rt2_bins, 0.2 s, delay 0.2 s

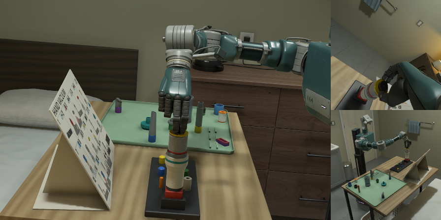R 573 165 235, 0 1 -100, 28 96 1, 29, tips 15 25 125, 23 69 125, 6 69 125, -10 41 66, -21 39 60. Base. Camera 880 1192 615, -24 -92 -31, -97 23 7

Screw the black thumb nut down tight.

0 128 128 128 128 128 128 236 128 132 127 128 126 127 128 127 127 128 128 128 128 128 128 128 128 128
